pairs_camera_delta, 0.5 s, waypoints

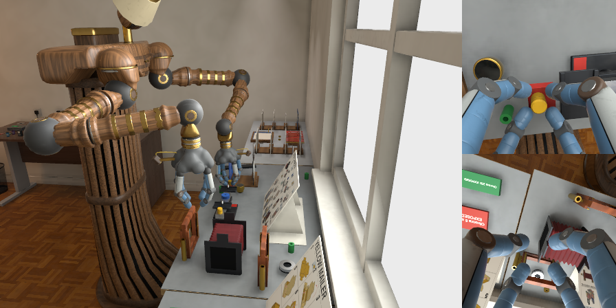R -116 145 1116, 2 94 34, 58 -29 76, 44, tips 0 -32 179, 32 0 179, 0 32 179, -32 0 179. L -4 139 1770, 10 96 26, 53 17 -83, 32, tips 0 26 179, 27 0 179, 0 -26 178, -27 0 179. Base. Camera 835, -2 -94 -34

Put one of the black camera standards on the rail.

R: position x=+0 y=+0 z=+1 rotation rx=+0.3 ry=+0.2 rz=-0.1 grip=-1 thumb thumb_x=+0 thumb_y=+0 thumb_z=+0 index index_x=+1 index_y=+0 index_z=+0 middle middle_x=+0 middle_y=+0 middle_z=+0 ring ring_x=-1 ring_y=+0 ring_z=+0 | L: position x=-1 y=-50 z=-8 grip=+25 thumb thumb_x=+0 thumb_y=+15 thumb_z=+0 index index_x=+14 index_y=+0 index_z=+0 middle middle_x=+0 middle_y=-15 middle_z=+1 ring ring_x=-14 ring_y=+0 ring_z=+0 | base forward=+0 left=+0 turn_left=+0.0
